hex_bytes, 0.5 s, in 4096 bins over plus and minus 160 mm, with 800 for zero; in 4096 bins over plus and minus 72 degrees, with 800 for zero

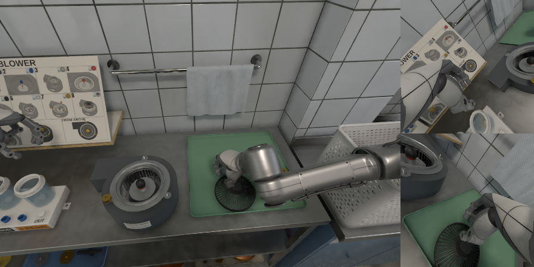R 84 566 375, 0 100 0, -46 0 89, 31, tips 15 27 134, 26 75 135, 7 74 136, -11 44 71. L -477 385 351, 0 100 0, -25 0 -97, 40, tips 14 -22 134, 25 -79 135, 7 -79 135, -11 -43 71. Base. Camera 662, 0 69 73, 100 0 0

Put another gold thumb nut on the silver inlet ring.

37E4A7948802800905B238008008008008008008008008008008008008058037FD8008008009BD800800800800800800800800800800800800800800800
